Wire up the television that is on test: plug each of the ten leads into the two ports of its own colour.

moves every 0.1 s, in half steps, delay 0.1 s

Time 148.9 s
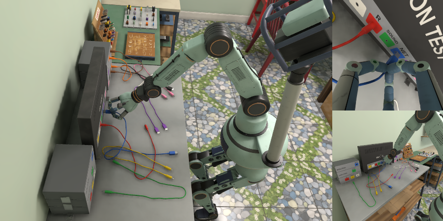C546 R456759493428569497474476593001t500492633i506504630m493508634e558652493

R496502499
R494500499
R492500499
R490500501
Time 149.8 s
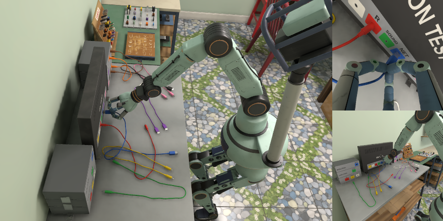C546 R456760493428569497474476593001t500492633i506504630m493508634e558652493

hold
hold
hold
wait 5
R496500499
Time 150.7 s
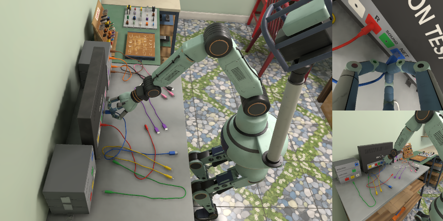C546 R455760493428569497474476593001t500492633i506504630m493508634e558652493

R502500500
R504500502
R501500504
R498500502
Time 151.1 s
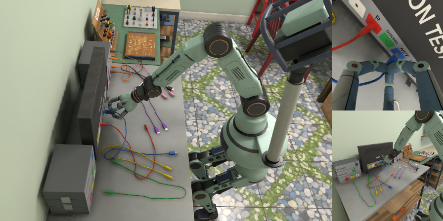C546 R456760493428569497474476593001t500492633i506504630m493508634e558652493

R494500501
R494500501
R496500501
R496500501i494496496m510490491
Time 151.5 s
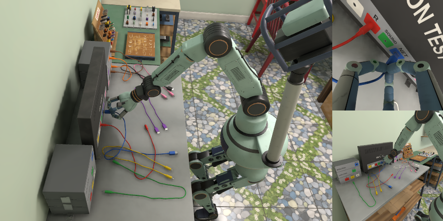C546 R455760494428569497474476593001t500492633i506504630m493508634e558652493

R494500501i493496495m511490490
R492500501
R492500499
hold
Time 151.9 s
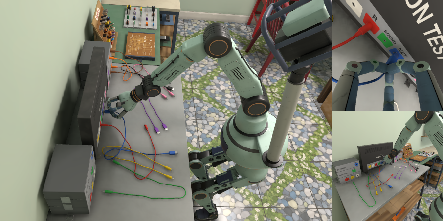C546 R455760494428569497474476593001t500492633i506504630m493508634e558652493

R494502499500500500500
hold
hold
hold
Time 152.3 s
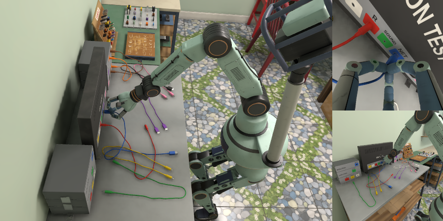C546 R455760494428569497474476594001t500492633i506504630m493508634e557652493

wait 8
R492502497503500504500t500511493i491495493m513489488
R490502497507500511500t500514490i488493490m517487484
R484502498505502511500i487492489m517486483
R478502499503502508500
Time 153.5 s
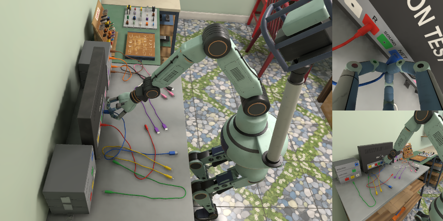C546 R454760493425566499475473593001t500492633i506504630m493508634e556653493

R472500498m518486483
R468498498
R474502499
R476500499
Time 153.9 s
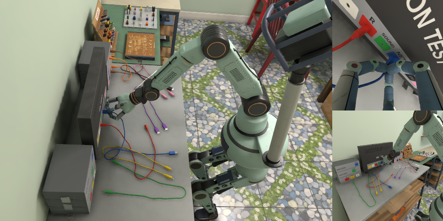C546 R452760493424565500476472593001t500492633i506504630m493507633e555654492

hold
hold
R488500498t500512492i491495493m514489487
R498500498t500509494i494496495m511490490
R502500498t500508495i496497497m509492492
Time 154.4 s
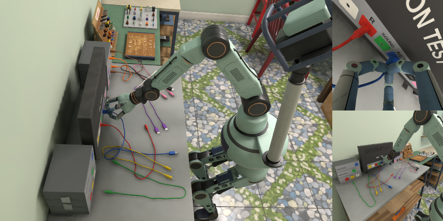C546 R452760493423564500476471593001t500492633i506504630m493507634e556654492

R506500499t500507496i497498498m508492493
R506500499t500503497i500500499m504495495
R508500499t500495499i506503501m496499498
R508500499t500489500i510505502m491502499
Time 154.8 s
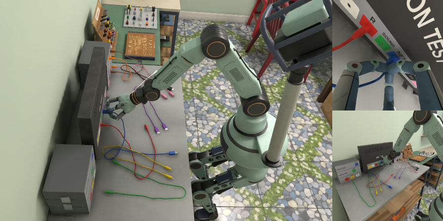C546 R453760493423564500476471593001t500492633i507504630m493508634e556653492

R508498499t500488501m490502500
R506498499t500492501i506504502m490503501
R508496499t500498500m496501500
R510492499
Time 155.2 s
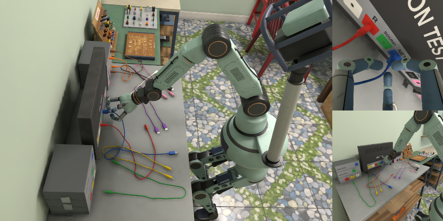C546 R454760493423564500476471593022t500480633i516509632m483510633e558652492

R514484500
R521470493499504504500m501500500
R530460484497506506500
R535464466497508508500
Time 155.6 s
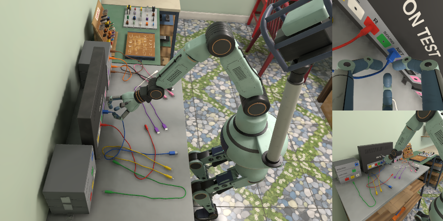C546 R458755492422562501479472593022t500481633i516510633m483510633e564648491

R533472450497510506500
R530484437499508504500
R526494435500508502500
R525498433500508500500
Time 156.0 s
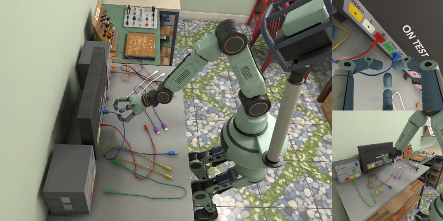C546 R466749480420559505485472595022t500481633i516510633m484510633e569644486

R523502430502508498500
R521508428502508496500
R519510428503508494500
R517512430503508492500
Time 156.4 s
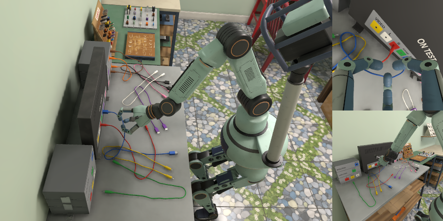C546 R471750465421560511491471595022t500481633i516510633m484510633e569645480

R519514430503510490500
R517516430502512488500
R515518429500512486500
R515520431500512484500
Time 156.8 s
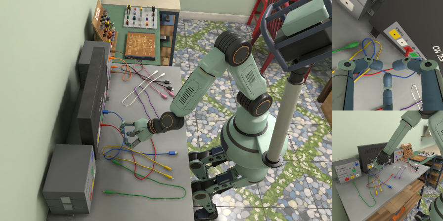C546 R475753449427566518496470595022t500481633i516510633m484510633e567648471

R515524433499514480500
R512530437497514477500
R509536443495516475500
R503544458495518475500
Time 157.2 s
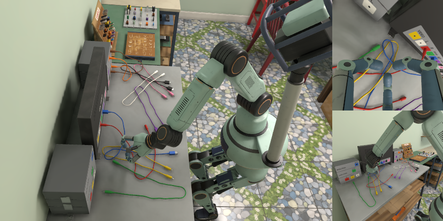C546 R478760435440577524501471596022t500481633i516510633m484510633e563655462

R497546473495516475500
R498530486496510483500
R501512496
hold
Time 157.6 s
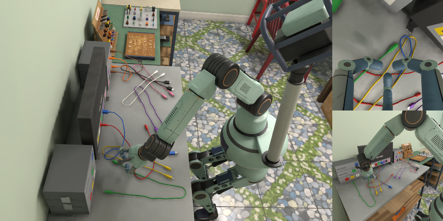C546 R478767430455585527506473596022t500481633i516510633m484510633e558661458

hold
hold
hold
R481510506
R462522513500498500500
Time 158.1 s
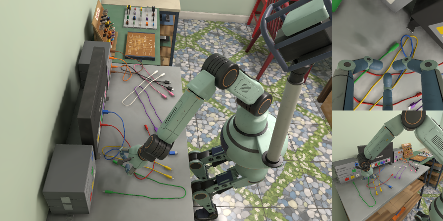C546 R478768430454585527506473596022t500481633i516510633m484510633e557662458

R456528515
R458526513500496500500
R472526511
R487526504
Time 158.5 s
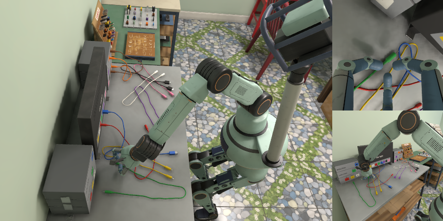C546 R469774433454585526504473596022t500481633i516510633m484510633e551667458

R496520501
R498512500
R500506500
hold
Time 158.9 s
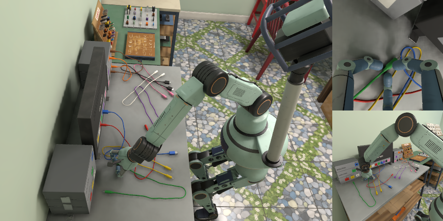C546 R468777433454585526504473596022t500482633i516510633m484510633e550669457

Rt500499500
Rm499499500
R500504500500500502500
Rm499498500
hold
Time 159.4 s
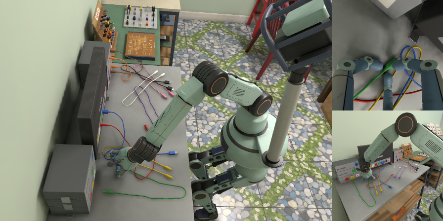C546 R468777433454585526505474596022t500482632i516510633m484510632e550669457

R498502500t500499501
Rt500504501i496497500m503497501
Rt500505500m503497500
R500504500i496497500m504497500
Rt500505500i495497500m504497500
